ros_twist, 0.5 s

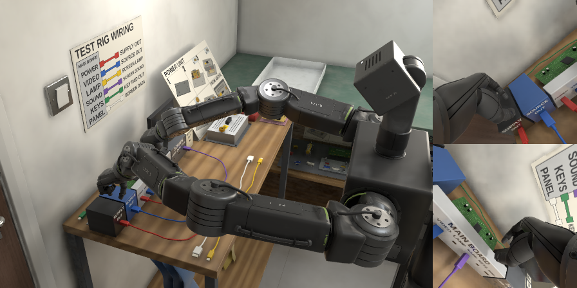R 722 -106 115, 7 -34 -94, 100 0 8, 12, tips 13 22 104, 13 56 105, 5 37 62, -8 33 55, -18 33 50. L 725 114 111, 5 -5 -100, -100 0 -5, 11, tips 12 -22 104, 13 -56 105, 6 -36 62, -8 -34 56, -18 -32 50. Base. Camera 132 876 851, 30 -79 -53, -93 -36 1

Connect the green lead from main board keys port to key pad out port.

right_twist: {linear: {x: 0.004, y: 0.001, z: -0.002}, angular: {x: 0.00, y: 0.00, z: 0.00}}
right_gripper: {position: 0.011}
right_thumb: {thumb_x: 0.000, thumb_y: 0.000, thumb_z: 0.000}
right_index: {index_x: 0.000, index_y: 0.000, index_z: 0.000}
right_middle: {middle_x: 0.000, middle_y: 0.000, middle_z: 0.000}
right_ring: {ring_x: 0.000, ring_y: 0.000, ring_z: 0.000}
right_little: {little_x: 0.000, little_y: 0.000, little_z: 0.000}
left_twist: {linear: {x: 0.004, y: 0.001, z: -0.002}, angular: {x: 0.00, y: 0.00, z: 0.00}}
left_gripper: {position: 0.012}
left_thumb: {thumb_x: 0.000, thumb_y: 0.000, thumb_z: 0.000}
left_index: {index_x: 0.000, index_y: 0.000, index_z: 0.000}
left_middle: {middle_x: 0.000, middle_y: 0.000, middle_z: 0.000}
left_ring: {ring_x: 0.000, ring_y: 0.000, ring_z: 0.000}
left_little: {little_x: 0.000, little_y: 0.000, little_z: 0.000}
cmd_vel: {linear: {x: 0.173, y: 0.023}, angular: {z: 0.000}}
